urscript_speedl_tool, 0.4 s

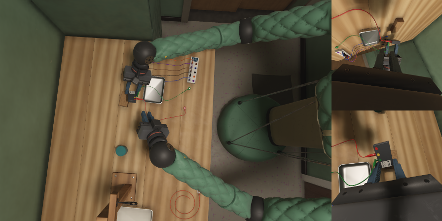R -153 939 197, -34 76 -56, -93 -36 9, 34. L -80 865 86, -32 63 71, -86 -51 6, 15. Camera 1014, 0 99 12, 100 0 0

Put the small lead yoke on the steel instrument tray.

speedl(in_tool([-0.029, -0.068, -0.027, 0.26, -0.48, 0.37]), a=5) # right
rq_move(199) # right
speedl(in_tool([0.001, 0.001, -0.002, 0.00, 0.00, 0.00]), a=5) # left
rq_move(219) # left
